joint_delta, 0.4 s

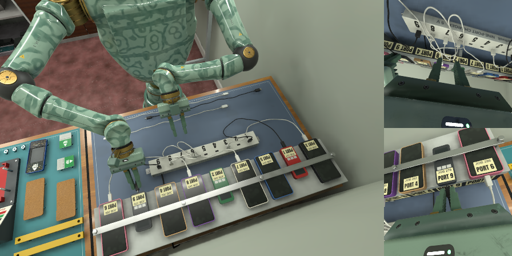R joints 89 38 -114 98 45 -62 -71, 598 -199 129, 71 0 -71, -1 -100 0, 11. L joints 71 14 -94 112 60 -118 136, 461 1 159, 71 0 -71, 0 100 0, 29. Torso joints 390. Base. Camera 805 -52 832, -45 13 -88, 30 95 -1

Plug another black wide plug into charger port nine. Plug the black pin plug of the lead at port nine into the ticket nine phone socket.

R493491502477487514497489 L501500500497499505496500 B500500500
